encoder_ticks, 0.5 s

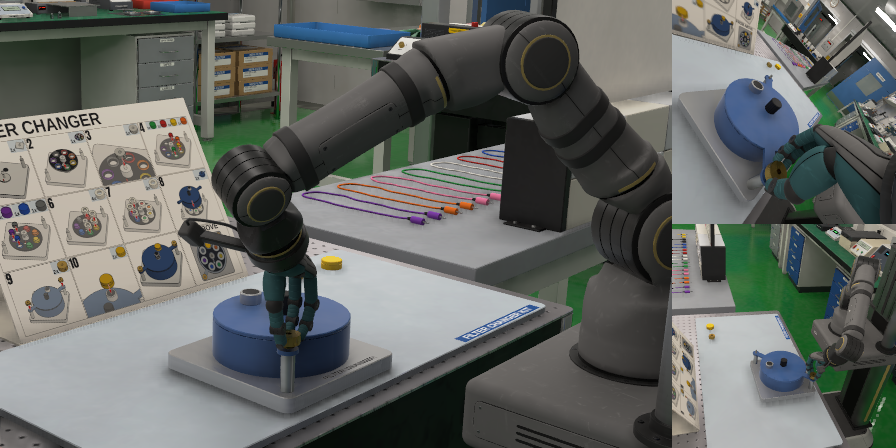R joints -59 35 -1 85 -24 89 145, 336 297 103, 1 0 -100, 19 -98 0, 19, tips 12 23 104, 20 54 105, 6 54 106. Torso joints 501. Base. Camera -423 1173 537, 60 -76 -26, -77 -63 4
1372,2448,2035,3011,1779,3059,3692,19,12,23,104,20,54,105,6,54,106,501,0,0,2048

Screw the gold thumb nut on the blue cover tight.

1376,2463,2030,2987,1803,3083,3722,4,13,28,103,20,52,105,6,52,105,501,0,0,2048
